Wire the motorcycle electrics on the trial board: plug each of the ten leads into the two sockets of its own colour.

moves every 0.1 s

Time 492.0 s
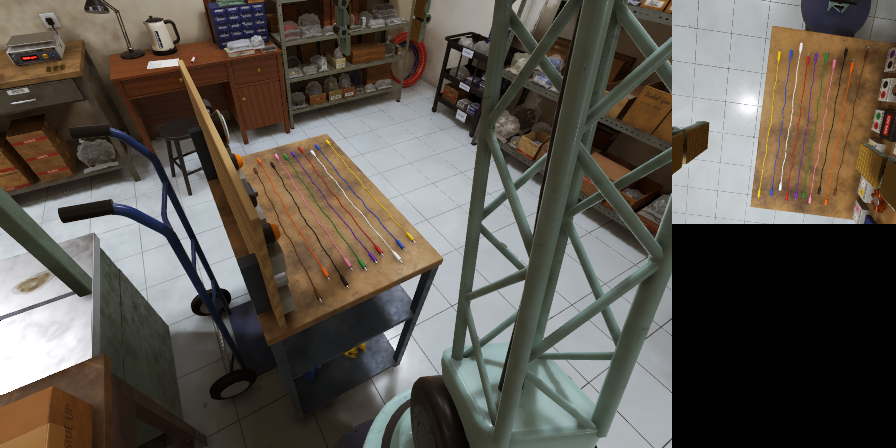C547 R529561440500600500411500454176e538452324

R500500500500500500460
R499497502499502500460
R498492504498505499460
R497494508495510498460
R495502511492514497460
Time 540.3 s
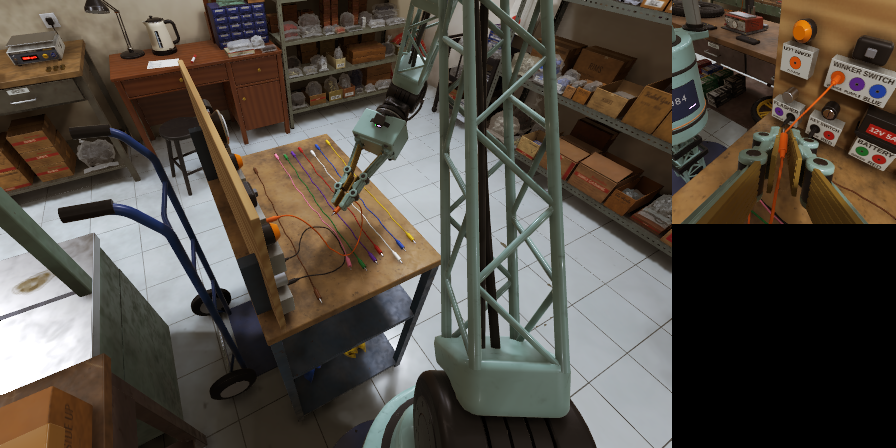C547 R507636394449550430419500559010e548497385

R497469452499518500500
R492472452499517500500
R486476452499517500500
R477485454499516500500
R470495458499514500500
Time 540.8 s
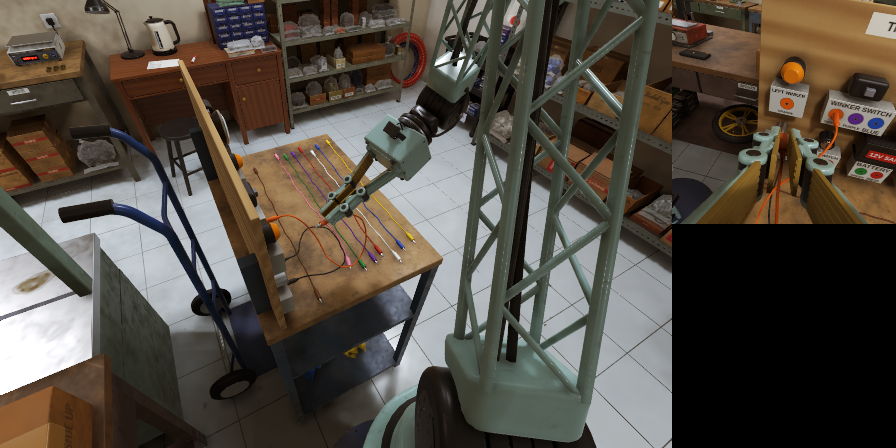C547 R501623370429550451443500582010e555474361

R468506468499511500500
R471511477499508500500
R477512485500505500500
R483509490500502500500
R491505496
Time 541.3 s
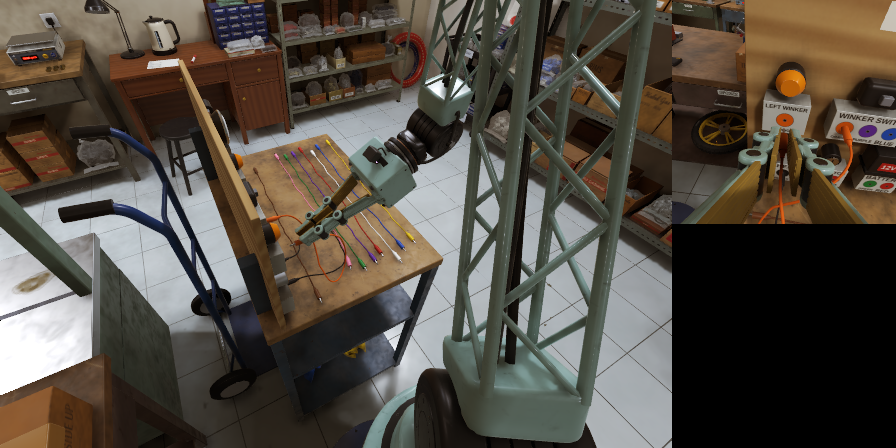C547 R488627358423550461455500589010e551471358

hold
hold
hold
hold
hold
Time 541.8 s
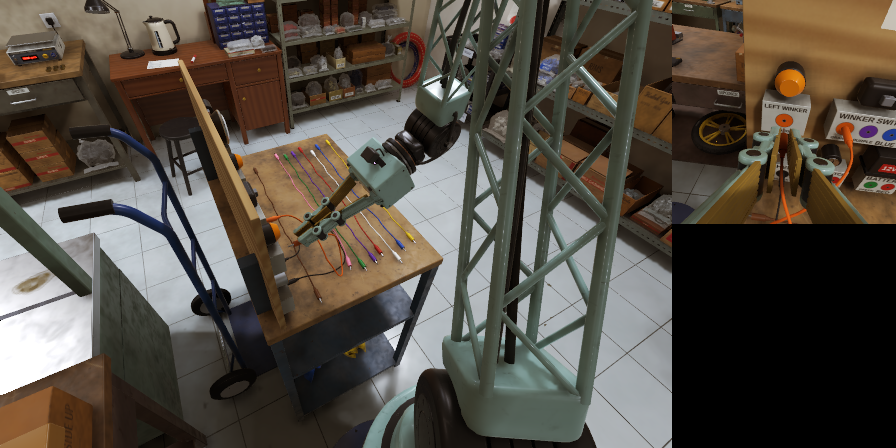C547 R488627358423550461455500589010e551472358

hold
hold
hold
hold
hold
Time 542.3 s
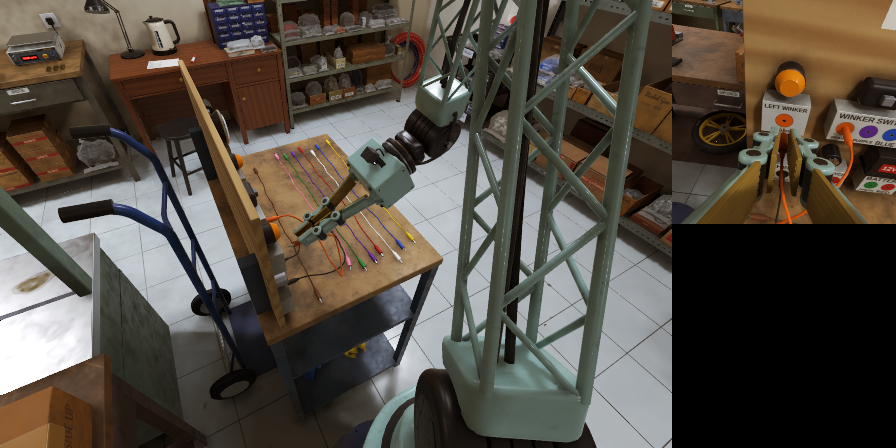C547 R488627358423550461455500589010e550472359

R500500499
R497501497500502500500
R494501495500504500500
R492500494
R492500495
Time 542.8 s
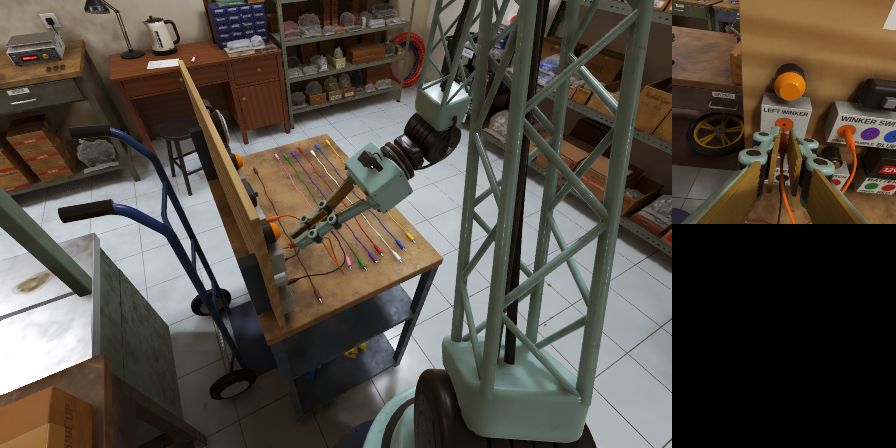C547 R485628356422550464458500591010e550471358

R493500497
R494500498
R496500498
R496500498
R496500498
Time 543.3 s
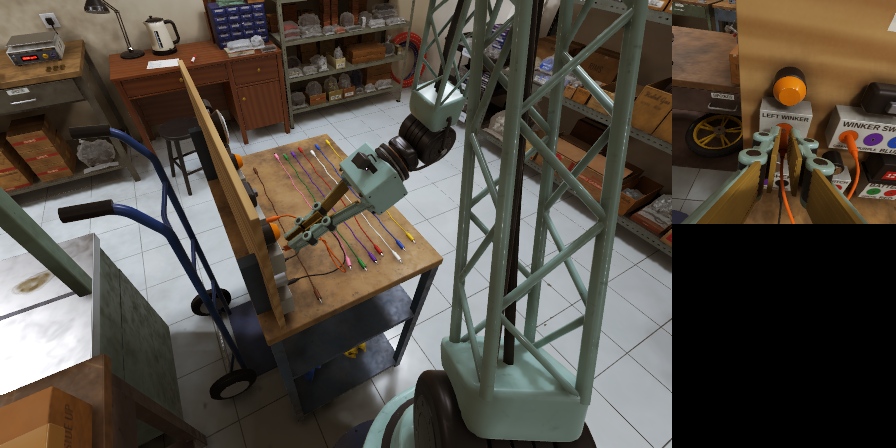C547 R483628355422550463458500591010e548471357

R495500497
hold
hold
hold
R496500498499500501500
R493500496
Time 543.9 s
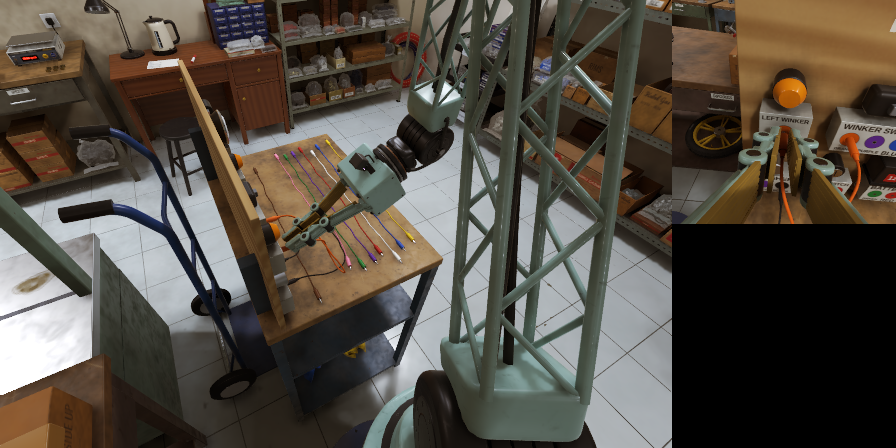C547 R482628355422550463458500591010e547471357

R490501495
R489501494500500502500
R490501495
hold
hold
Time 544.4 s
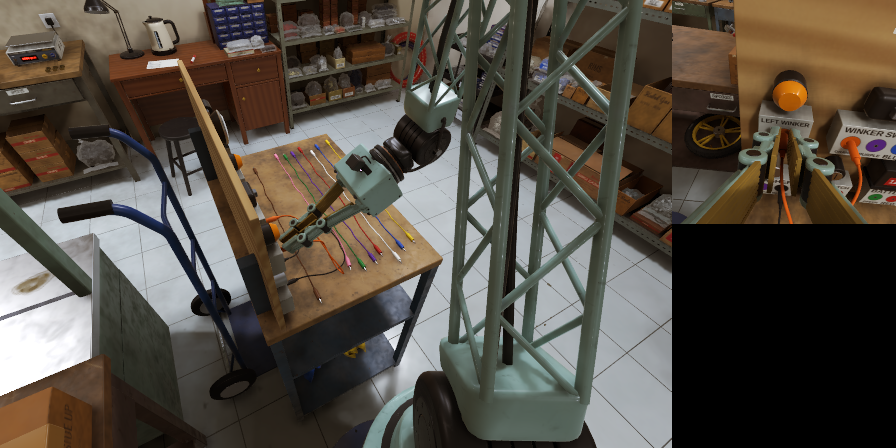C547 R480628354422551463457500590010e545470357

R496500498
R498500499499500501500
R500500500
R501500500
hold
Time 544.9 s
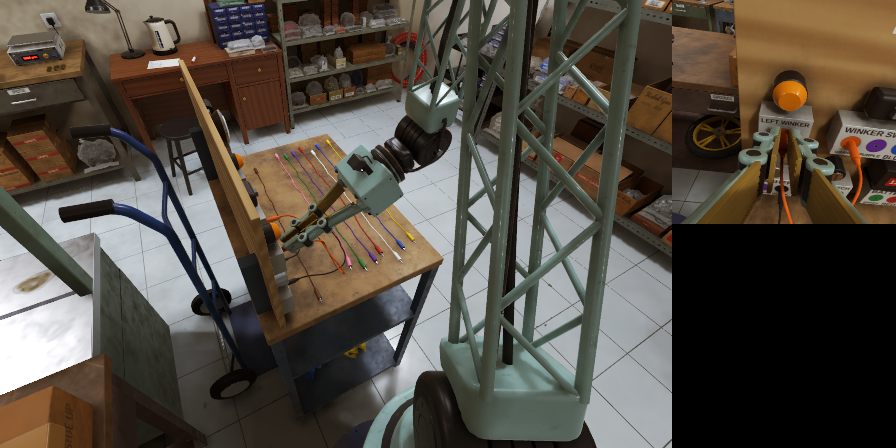C547 R480628354422550463457500590010e546471357

hold
R501499500500500499513
hold
hold
hold
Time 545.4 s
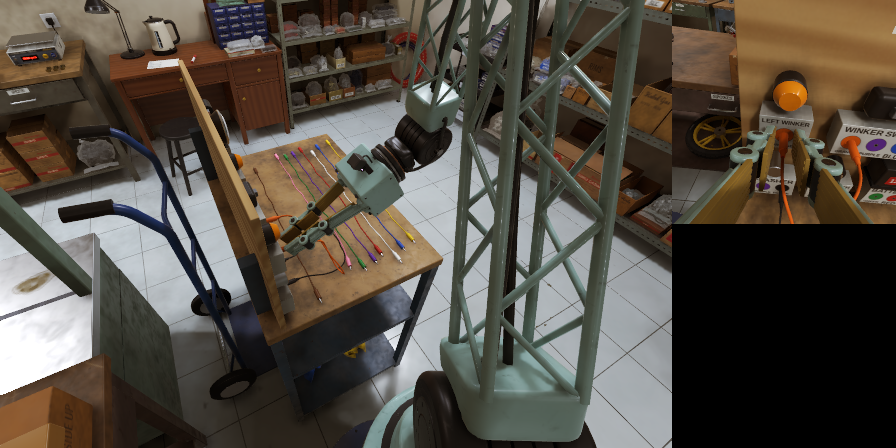C547 R481628354422550463458500591024e546470357

hold
hold
R506498503
R516493508
R529487516501500498500
R538483522502500496500
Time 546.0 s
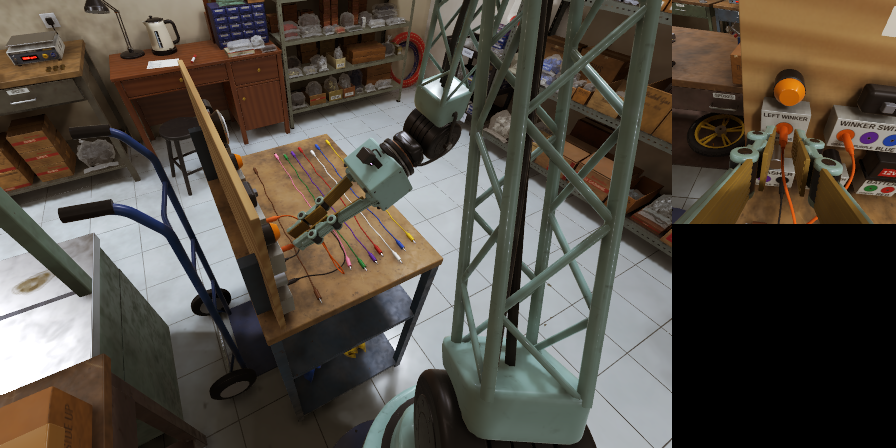C547 R487625357422551464458500591024e550469354

R543483526503500495500
R544485532503500494500
R539490539503500493500
R531495546503500492500
R519502552503503492500
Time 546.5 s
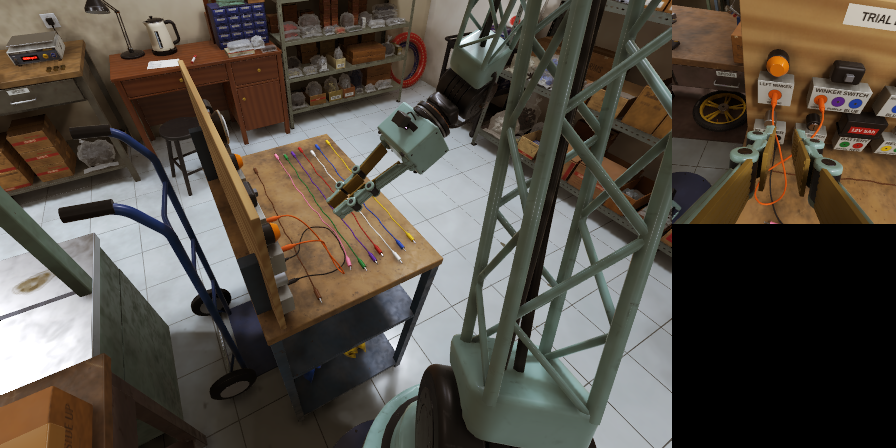C547 R507618375428561467459500591024e559464346

R506508555504508491500
R495513556504513490500
R487515555504515490500
R481517553504517492500
R477518551504518493500
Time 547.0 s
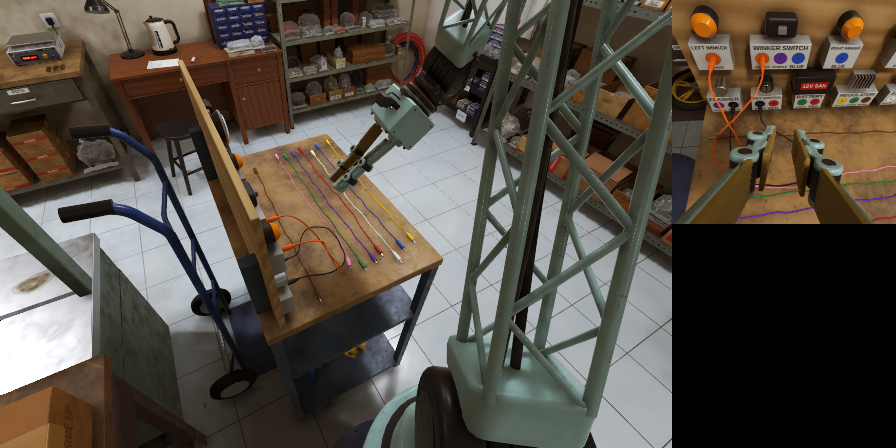C547 R506624400433572480474502596024e554466351

R475518550503519494500
R473518550503520495500
R472519549503520496500
R471520547503521498500
R470520546503521500500
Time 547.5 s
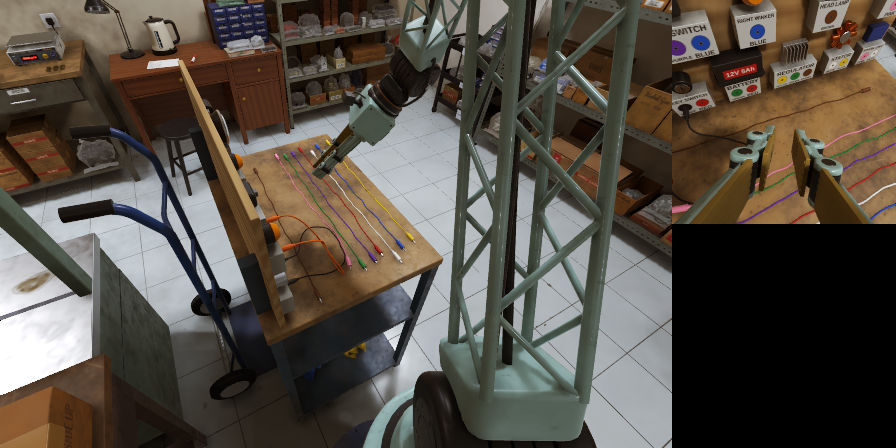C547 R492634428438578503508502600024e544471358

R470521545502520501500
R468521545503520502500
R467522544503520502500
R466522542504519503500
R465523541504518504500
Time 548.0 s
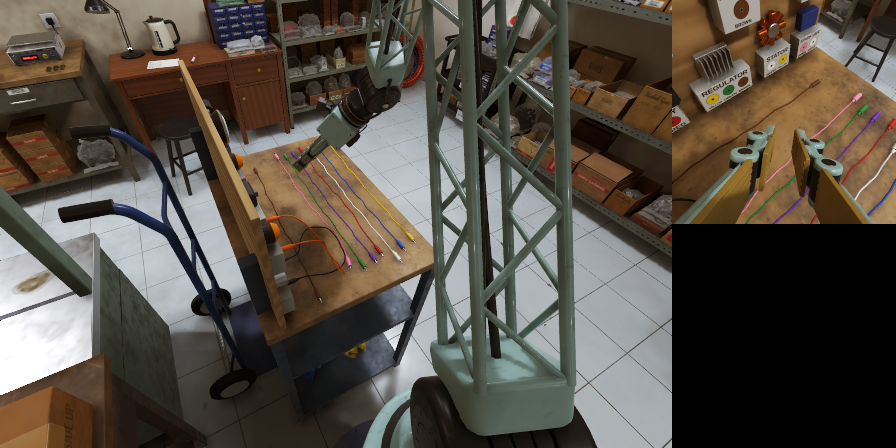C547 R477644448440577522536502593024e533480369

R463524539504517504500
R462525536504516503500
R463524529504514502500
R466522521504511502500
R471517512503508502500
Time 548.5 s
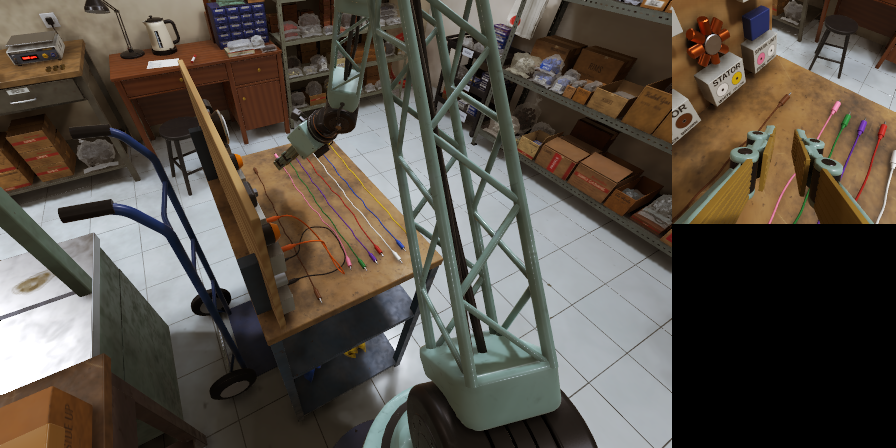C547 R457657467444572540559501581024e517493378

R478513504
R486508500
R494504499
R498502499501500500500
hold
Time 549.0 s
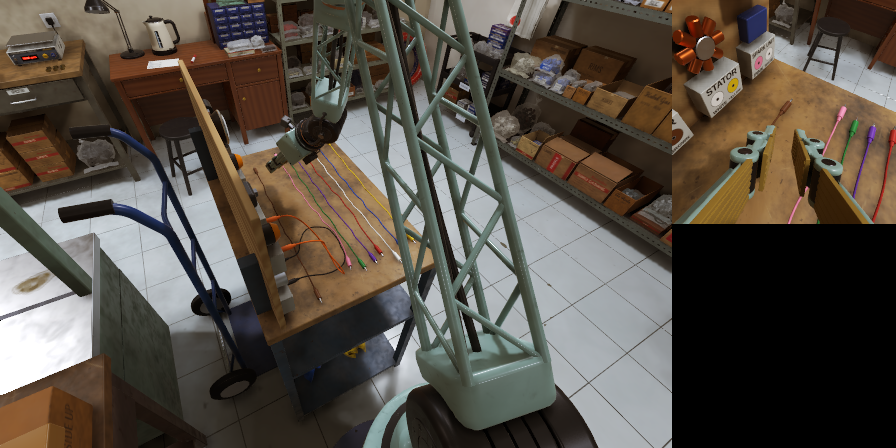C547 R451661468445571543562500578024e512496380

R500500500
R496501503501501502500
R489504507503503504500
R482508511505506506500
R480510513507508507500
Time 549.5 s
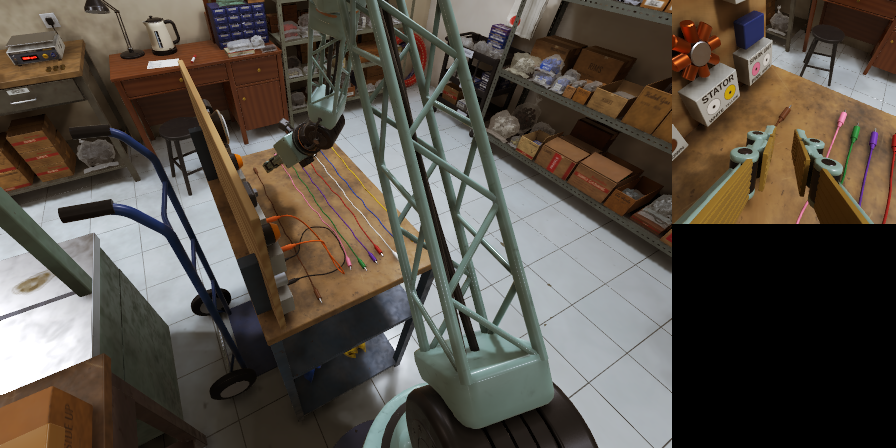C547 R448663470444568547564501577024e509499382

R479511513508509508500
R478512514509509508500
R478514515509508508500
R476517516508507506500
R478520516506505504500
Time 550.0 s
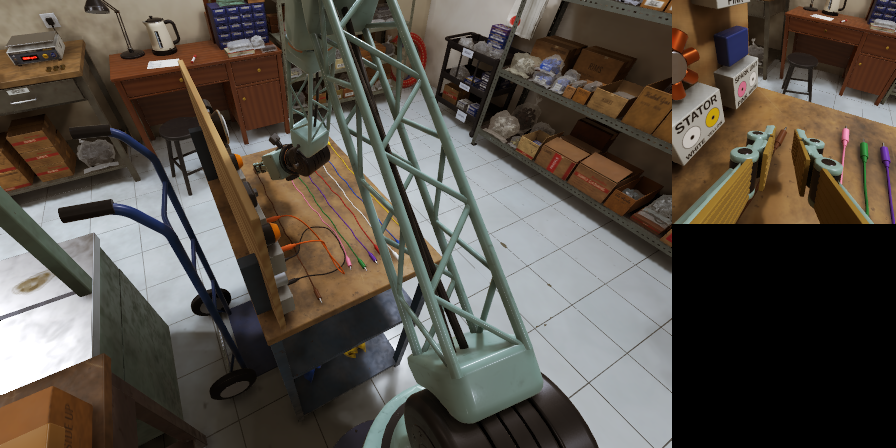C547 R437669477443554562574501567024e497513388

R480520514503503502500
R487517510
R492512506
R497509502
hold
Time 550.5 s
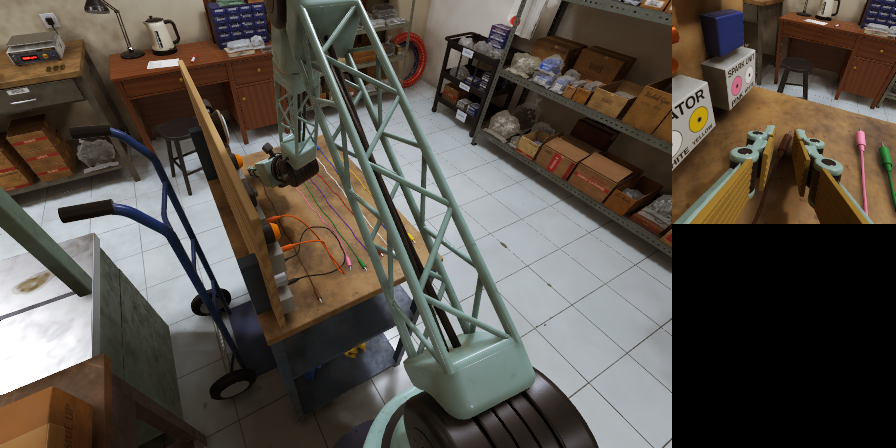C547 R430677483444550566576500565024e491523392

hold
hold
R499502500500500500490
R499502500500500500490
R500502500500500500490
R500502500499500500490
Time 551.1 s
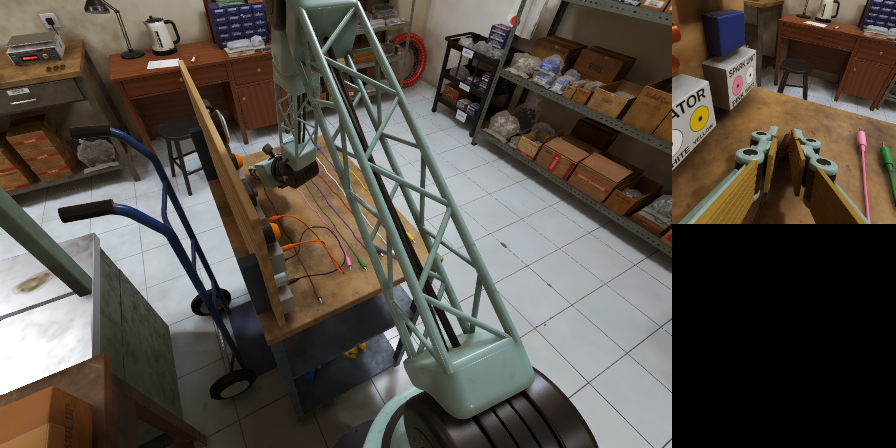C547 R430678483444549566576500565014e491524393

R500501500500500500493
R500501500500500499493
R500501500500500499487
hold
hold
hold
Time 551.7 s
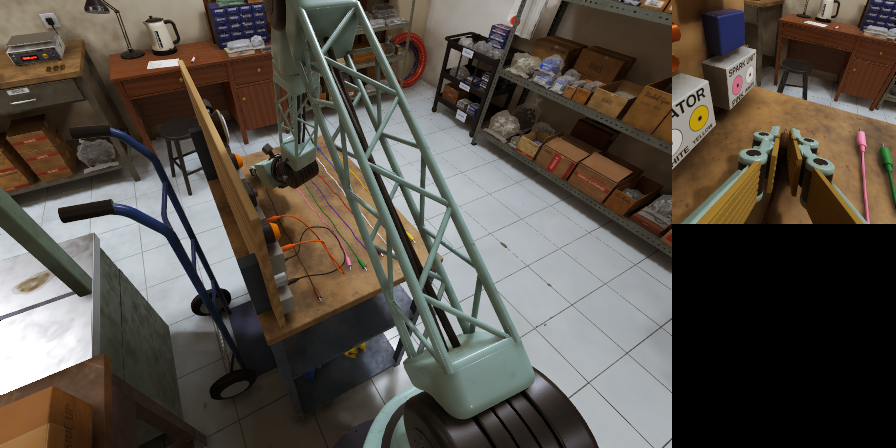C547 R430678483444550566576500565010e491524392

R504489504
R508475508499499500500
R510458513499496500500
R509451516499492500500
R508446520499489500500
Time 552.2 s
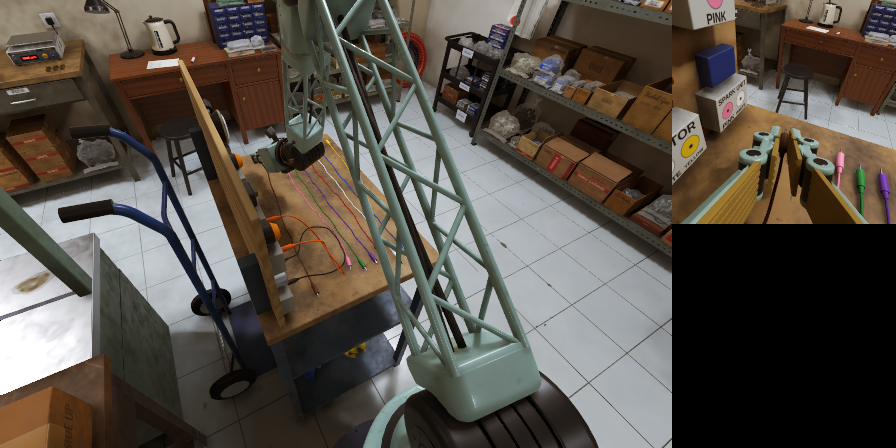C547 R432666486442550565574500567010e498513389

R507445521500487500500
R506445522500487500500
R506446522500487501500
R505446521500486501500
R506448521500486501500
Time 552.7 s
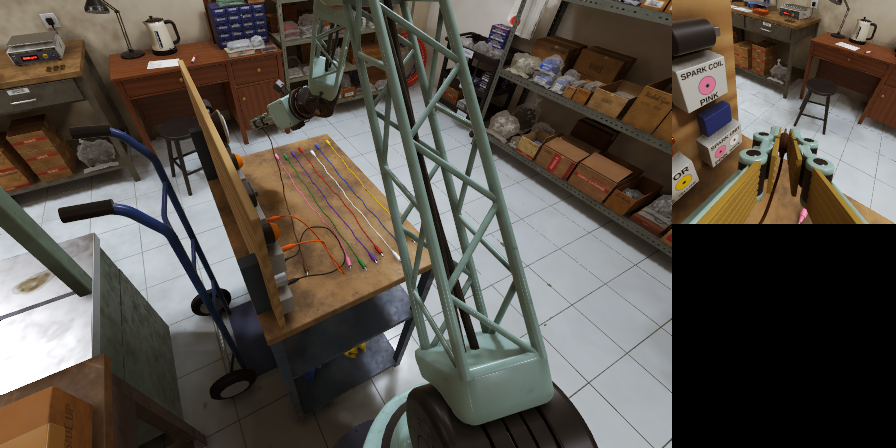C547 R436635498429551549557500582010e513501384

R506447521500485501500
R506447521501485502500
R508446520501485502500
R510446519501485502500
R517449514501485502500
